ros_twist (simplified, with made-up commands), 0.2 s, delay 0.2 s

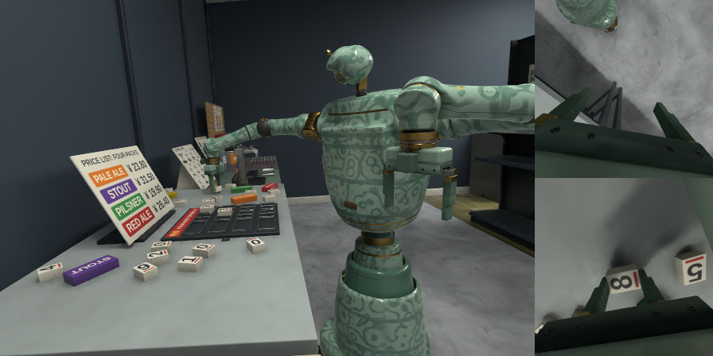R 369 -702 885, 0 0 -100, -86 -51 0, 49. L 402 387 1002, 0 -1 -100, 0 100 -1, 110. Base. Camera 968 714 1188, -54 -83 -18, -83 55 -7

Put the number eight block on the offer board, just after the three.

right_twist: {linear: {x: 0.054, y: 0.156, z: 0.071}, angular: {x: 0.00, y: 0.00, z: -0.46}}
right_gripper: {position: 0.035}
left_twist: {linear: {x: 0.000, y: 0.000, z: 0.000}, angular: {x: 0.00, y: 0.00, z: 0.00}}
left_gripper: {position: 0.110}
cmd_vel: {linear: {x: 0.000, y: 0.000}, angular: {z: 0.00}}
